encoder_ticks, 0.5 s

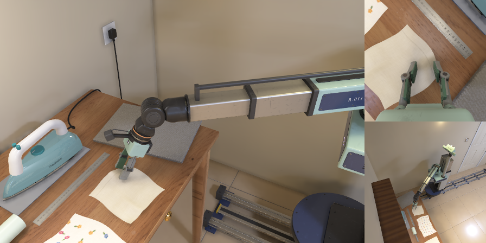R joints -36 88 158 158 8 -59 164, 751 544 23, 32 38 -87, 76 -65 0, 39. Torso joints 518. Base. Camera 257 1066 778, 37 -69 -63, -88 -47 0
1638,3048,158,158,2138,1378,3913,39,518,0,0,2048

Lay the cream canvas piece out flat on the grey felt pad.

1638,3042,159,159,2139,1384,3912,39,517,0,0,2048
